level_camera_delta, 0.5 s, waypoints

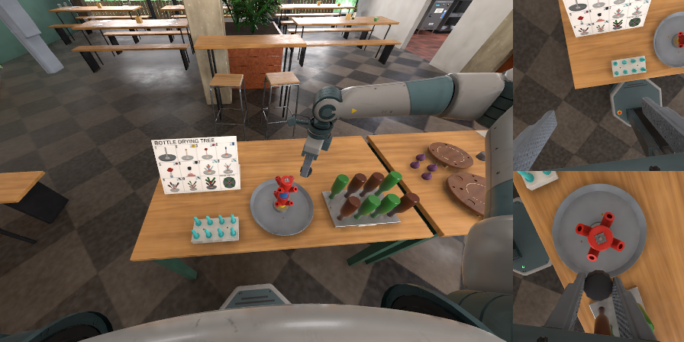R 186 489 416, 1 100 0, 44 0 90, 40. L -385 95 289, 0 100 0, 100 0 7, 128. Base. Camera 818, 0 77 64, 100 0 0

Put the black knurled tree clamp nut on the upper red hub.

R496550515500470500487 L500500501500500500500
